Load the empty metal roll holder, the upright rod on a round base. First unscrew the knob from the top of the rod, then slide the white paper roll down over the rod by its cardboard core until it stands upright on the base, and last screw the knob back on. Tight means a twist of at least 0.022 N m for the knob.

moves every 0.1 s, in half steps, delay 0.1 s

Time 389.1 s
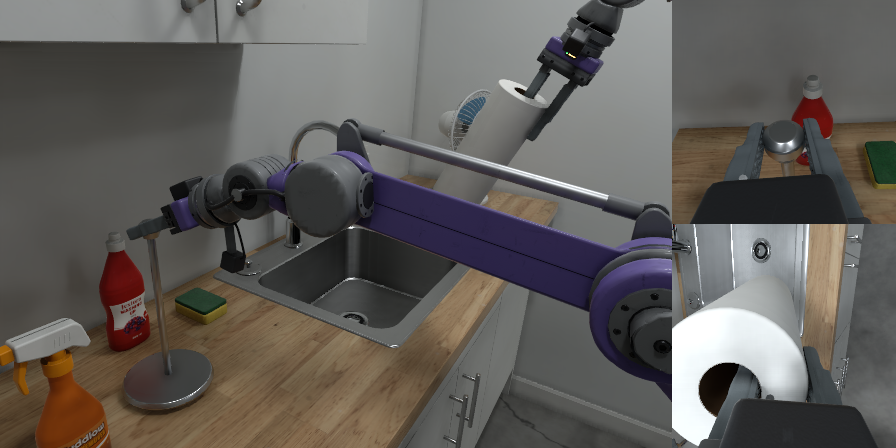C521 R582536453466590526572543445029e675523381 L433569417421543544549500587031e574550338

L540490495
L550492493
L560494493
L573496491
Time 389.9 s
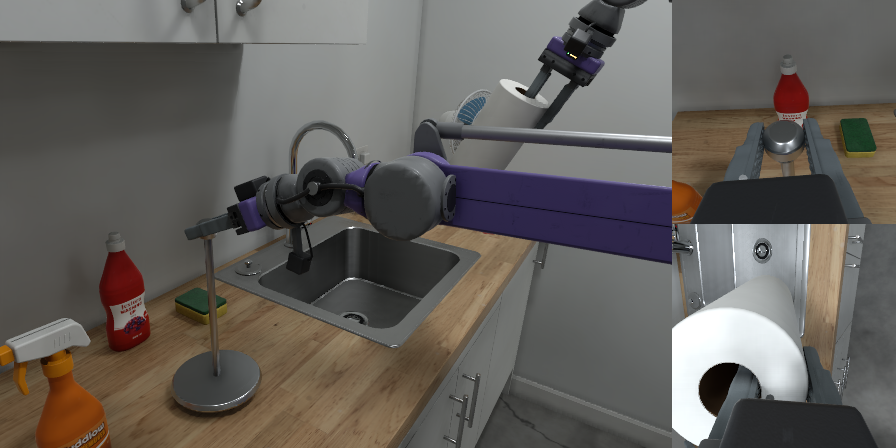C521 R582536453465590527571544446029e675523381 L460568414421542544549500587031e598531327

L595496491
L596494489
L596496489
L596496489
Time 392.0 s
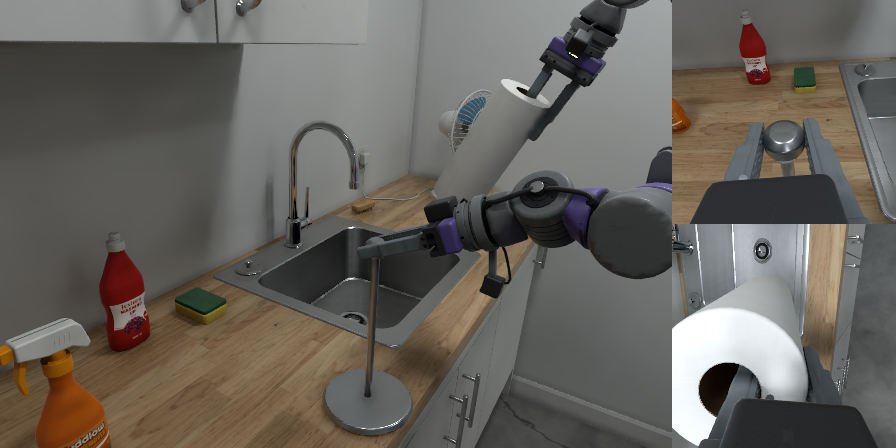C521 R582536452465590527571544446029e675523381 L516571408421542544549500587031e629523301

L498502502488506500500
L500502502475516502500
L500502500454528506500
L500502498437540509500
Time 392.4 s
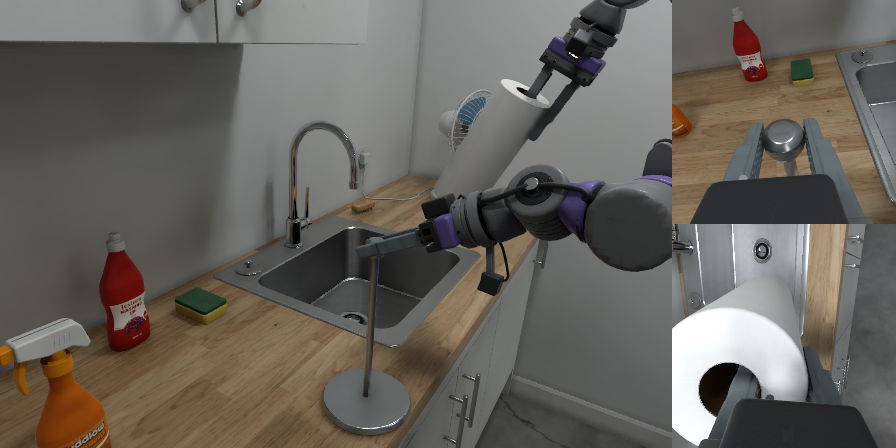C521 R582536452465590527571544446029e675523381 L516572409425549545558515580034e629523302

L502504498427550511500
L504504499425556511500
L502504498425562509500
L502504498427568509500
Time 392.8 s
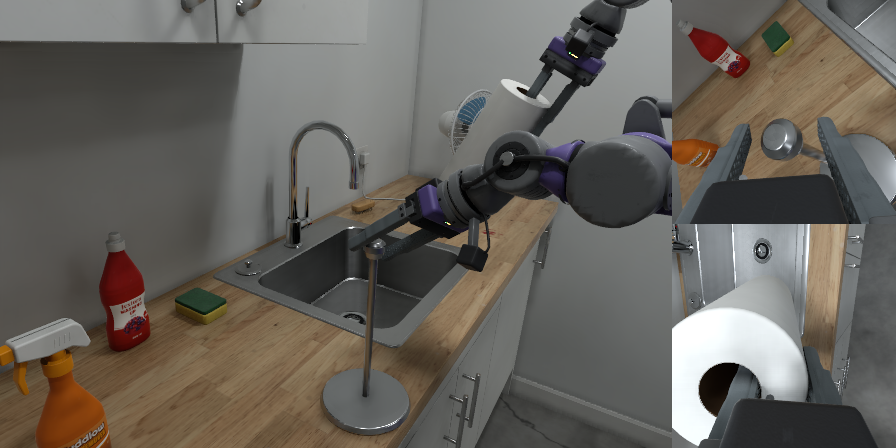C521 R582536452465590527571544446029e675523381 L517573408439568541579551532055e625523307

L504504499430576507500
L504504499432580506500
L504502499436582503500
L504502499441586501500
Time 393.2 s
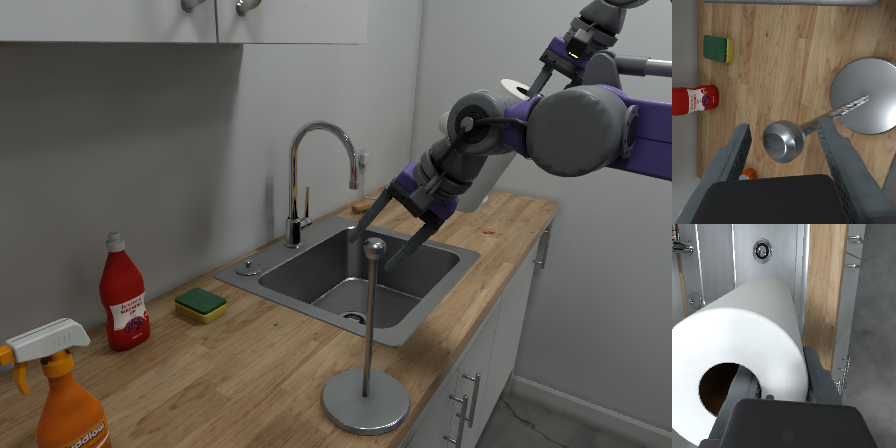C521 R582536452465590527571544446029e675523381 L518573408458585532574552458055e617524315

L503502496445590498500
L503504496450592495500
L505502497456594494500
L505502497459596490500
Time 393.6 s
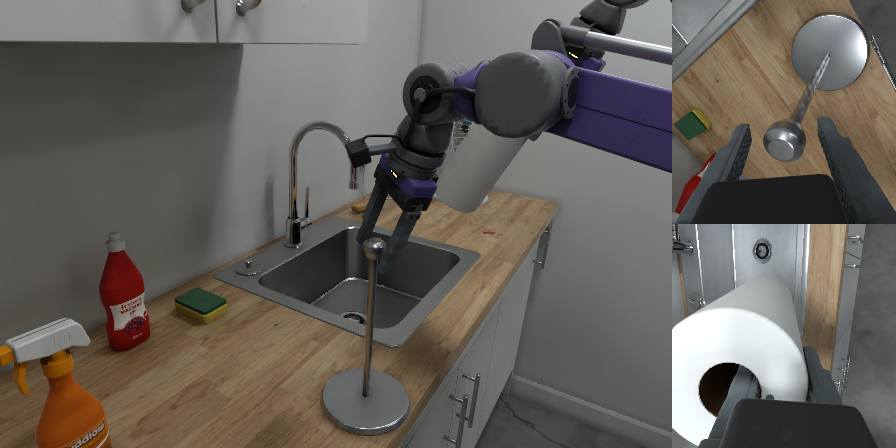C521 R582536452465590527571544446029e675523381 L519574407479596519527524407055e606527325

L505502497464594487500
L503502496468592484500
L503500496476576485500
L500500498486552489500
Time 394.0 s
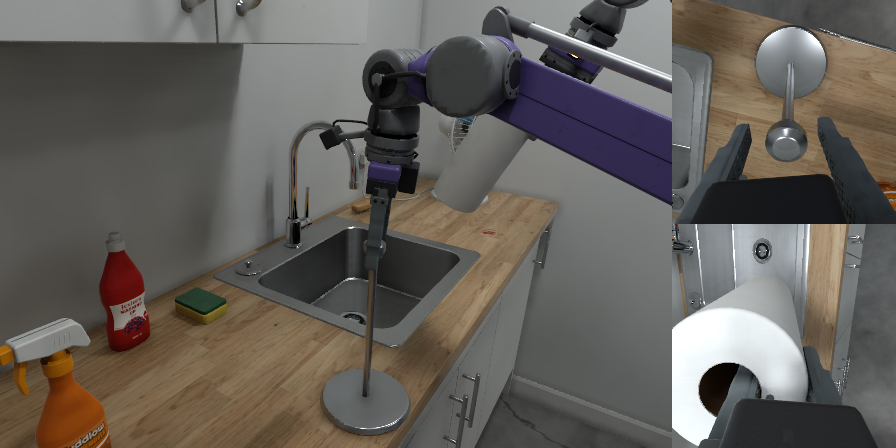C521 R582536452465590527571544446029e675523381 L519574407497600503464502407055e594535337

L502500498493528495500
L502500498496510497500
L500500500498502500500
hold
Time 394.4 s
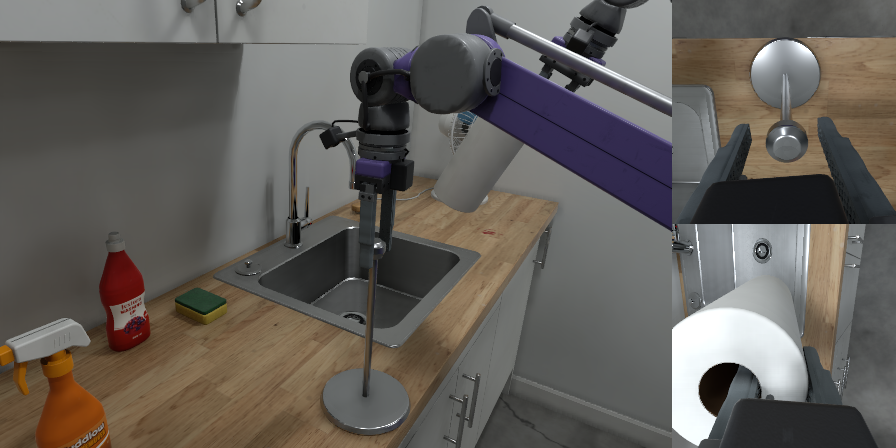C521 R582536452465590527571544446029e675523381 L520574406500600500453500412055e592538339

L500500500500500500488
L500500498
L498500498
L496500497
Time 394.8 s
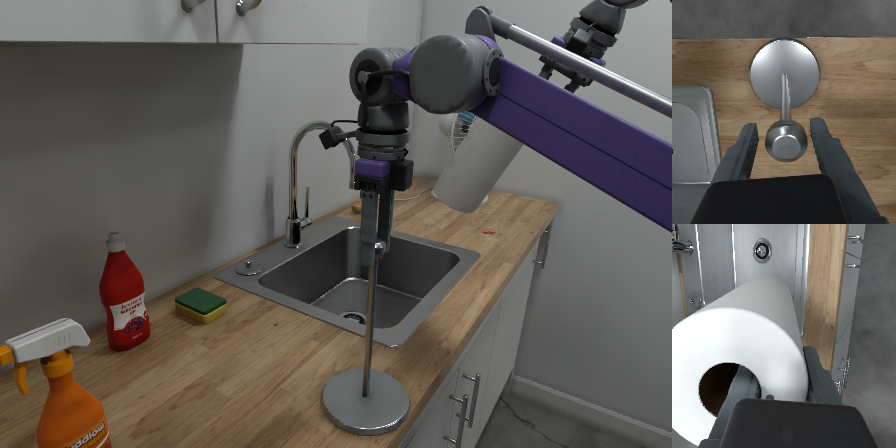C521 R582536452465590527571544446029e675523381 L519574406500600500453500412043e592538339

L496500497500500500460
L498500500500500500460
L500500500500500500468
hold
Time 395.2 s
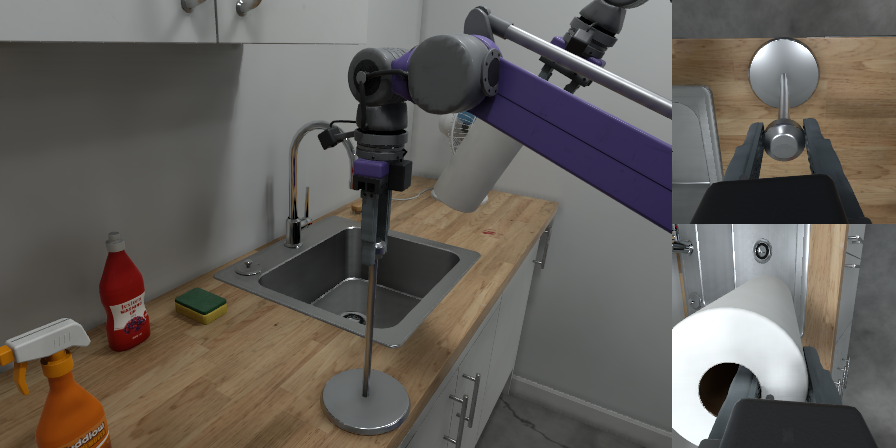C521 R582536452465590527571544446029e675523381 L519574406500600500453500412032e591538339

L500500500500490500500
L500502500500450500500
L500502500500412500500
L500502498500396500500
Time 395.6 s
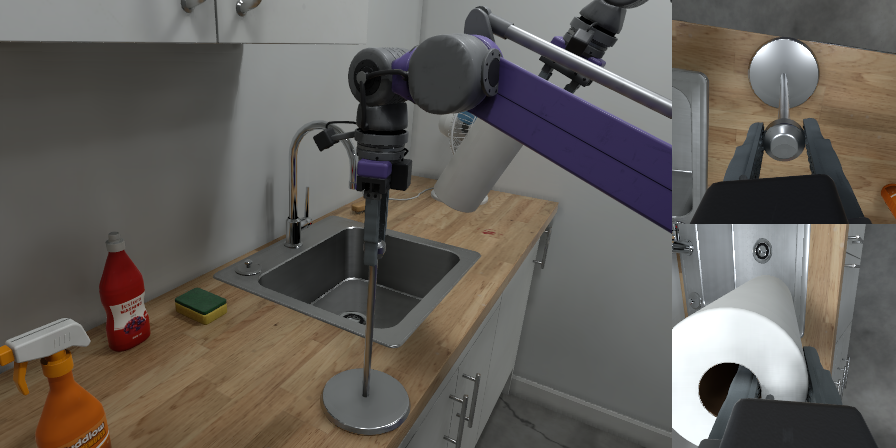C521 R582536452465590527571544446029e675523381 L519574406500600500485500401031e591538339

L500502498500392500500
L500502498500390500500
L500502498500390500500
L500502498500392500500
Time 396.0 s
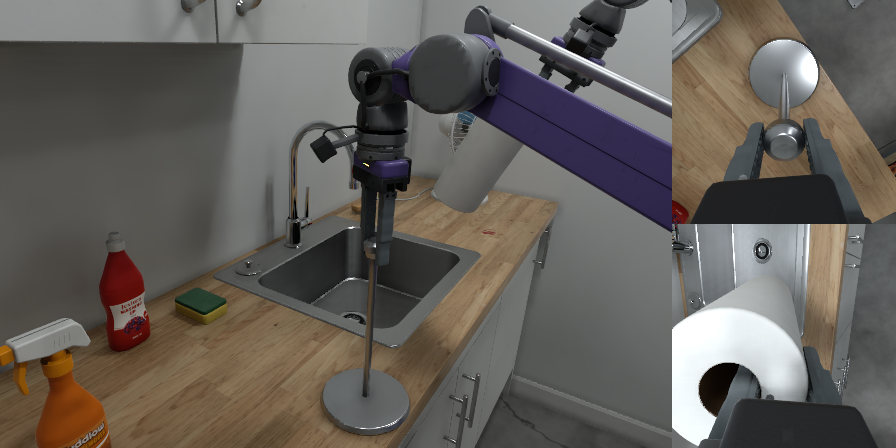C521 R582536452465590527571544446029e675523381 L519574406500600500560500420031e592538339

L500502498500392500500
L500502498500392500500
L500502498500390500500
L500502498500390500500
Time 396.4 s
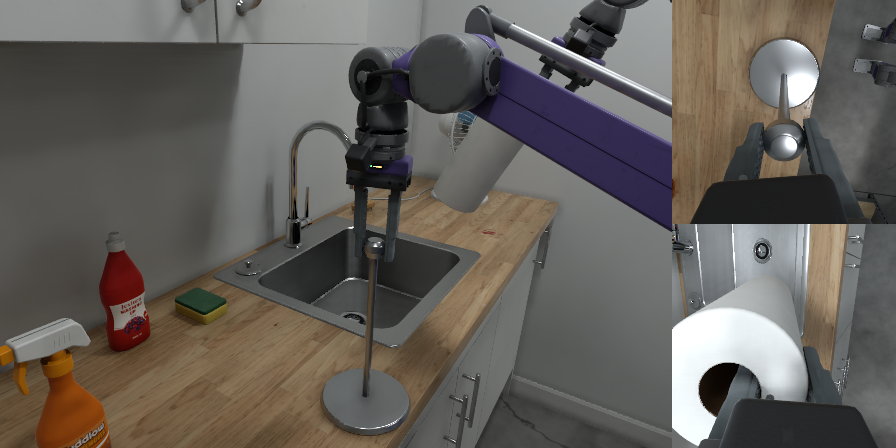C521 R582536452465590527571544446029e675523381 L519574406500600500599500488031e592538339

L500502498498392500500
L500502498498392500500
L500502498500390500500
L500502498500390500500
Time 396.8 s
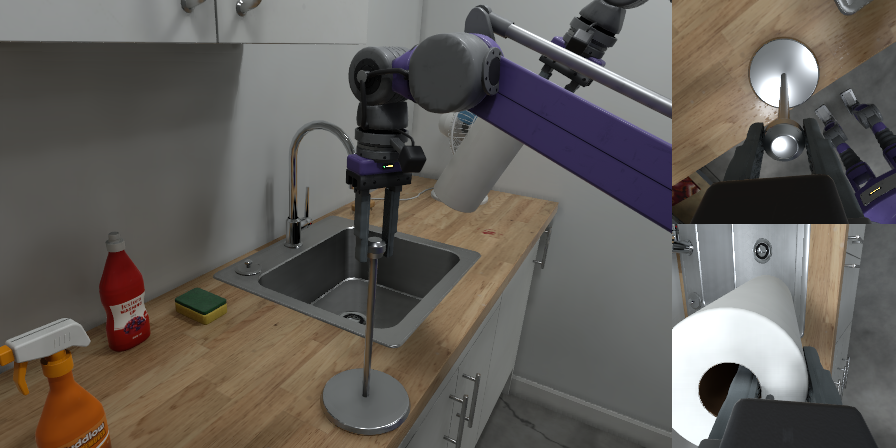C521 R582536452465590527571544446029e675523381 L519574406500600500578500563031e592538339

L500502498500392500500
L500502498500392500500
L500502498500392500500
L500502498500392500500
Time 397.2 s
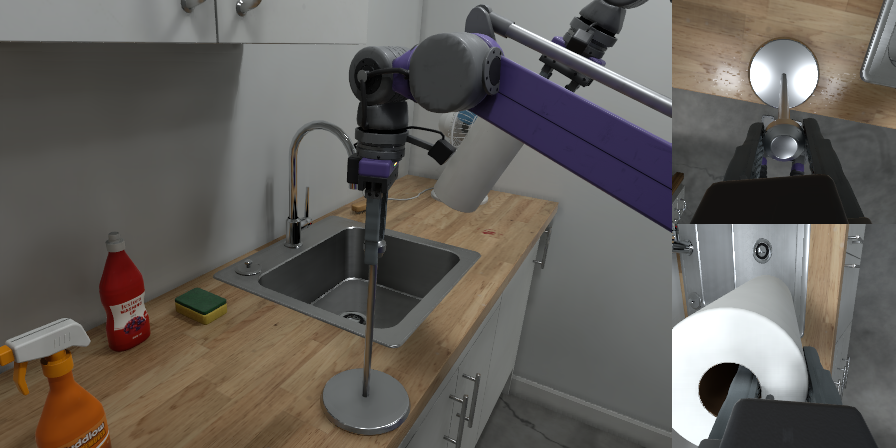C521 R582536452465590527571544446029e675523381 L519574406500600500509500600031e592538339

L500502498500390500500
L500502498500390500500
L500502498500392500500
L500502498500392500500
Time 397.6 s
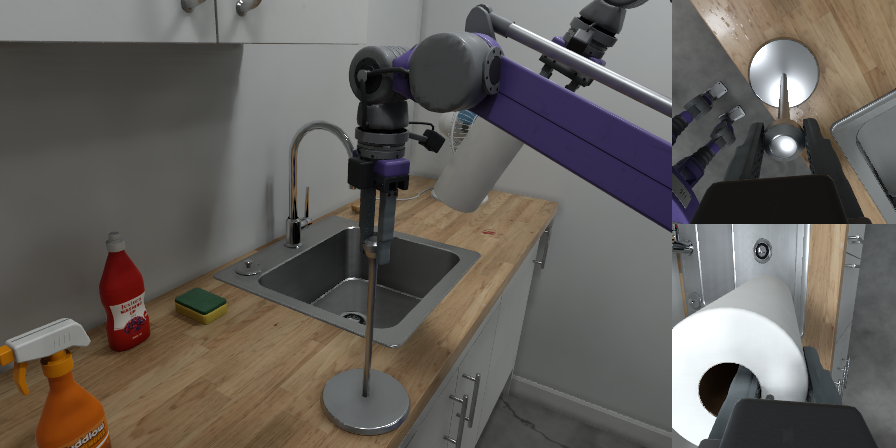C521 R582536452465590527571544446029e675523381 L519574406500600500435500576031e591538339

L500502500500400500500
L500502500500440500500
L500502500500478500512
hold
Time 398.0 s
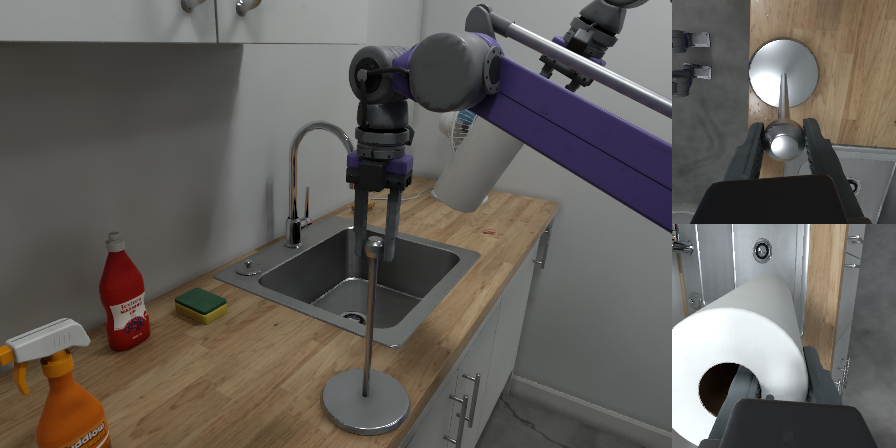C521 R582536452465590527571544446029e675523381 L519574406500600500407500538032e591538339

hold
hold
L500500498500512500500
R500500500 L500500498500552500500
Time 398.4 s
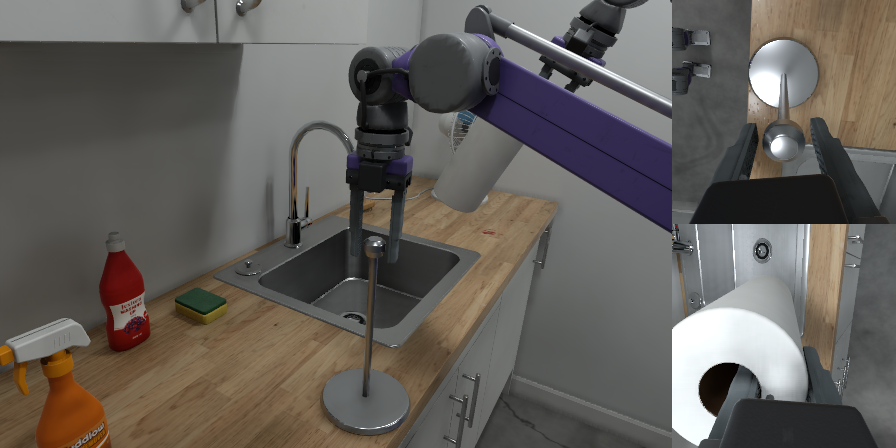C521 R582536452465590527571544446029e675523381 L519574406500600500409500541043e591538339

L500500500500590500500
L500500500500608500500
L500500500500610500500
L500500500500610500500
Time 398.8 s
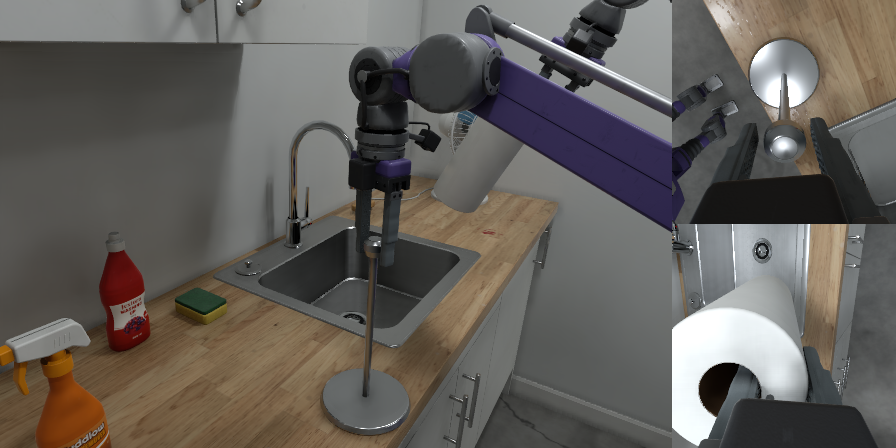C521 R582536452465590527571544446029e675523381 L519574406500600500459500591043e592538339

L500500500500612500500
L500500500500612500500
L500500500500612500500
L500500500500612500500
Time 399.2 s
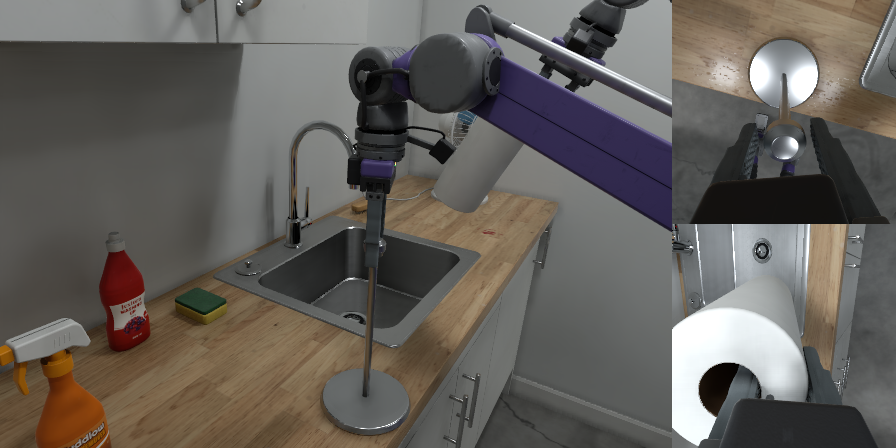C521 R582536452465590527571544446029e675523381 L519574406500600500540500592043e592538339

L500500500498612500500
L500500500498610500500
L500500500500610500500
L500500500500612500500
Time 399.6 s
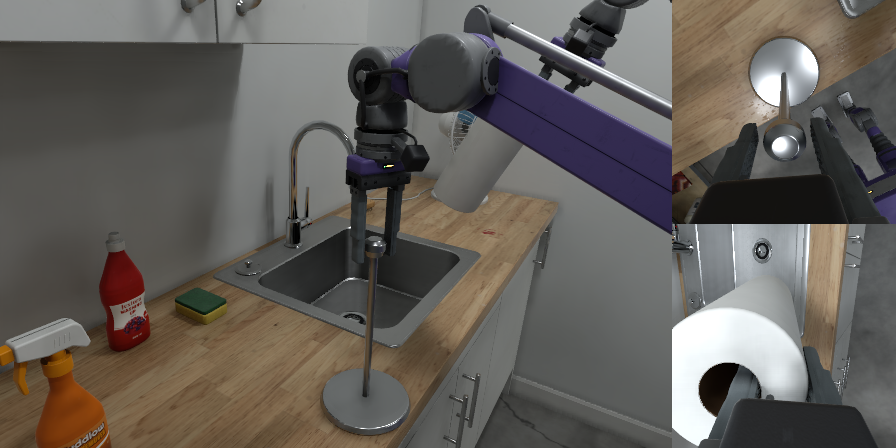C521 R582536452465590527571544446029e675523381 L519574406500600500595500533043e591538339

L500500498500612500500
L502500500500612500500
L500500500500612500500
L500500500500612500500
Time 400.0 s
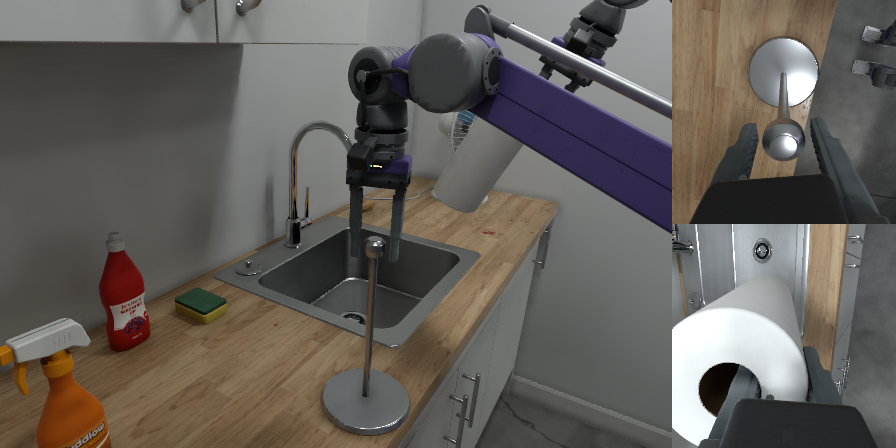C521 R582536452465590527571544446029e675523381 L519574406500600500588500452043e591538339

L500500500500600500500
L500500500500560500500
hold
L500500500500504500500
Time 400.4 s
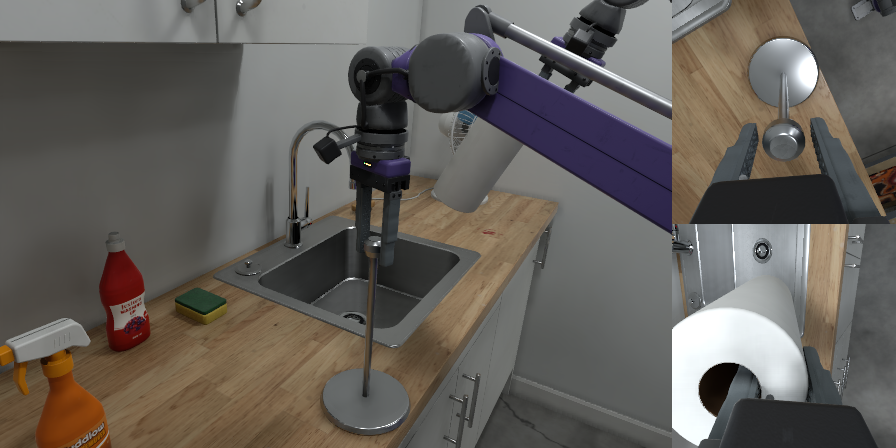C521 R582536452465590527571544446029e675523381 L519574406500600500556500417043e591538339

hold
hold
L500500500500498500460
L500500500500498500460
L500500500500500500460
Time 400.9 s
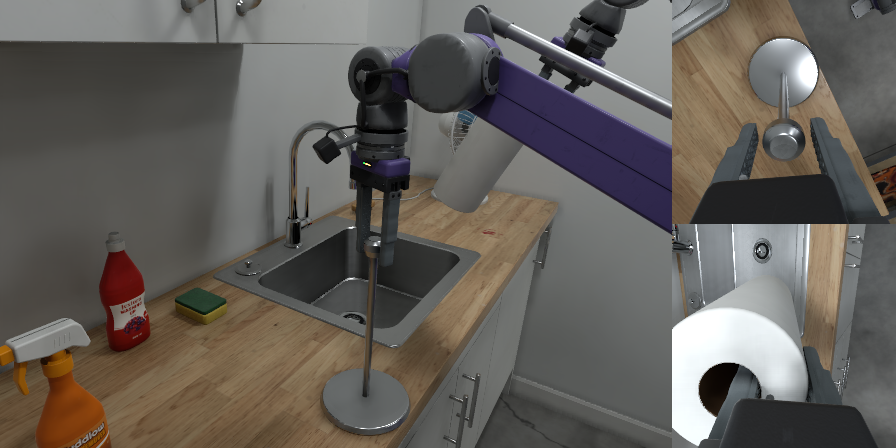C521 R582536452465590527571544446029e675523381 L519574406500600500556500417038e591538339

L500500500500500500468
L500500500500490500500
L502498500500450500500
L502498500500410500500
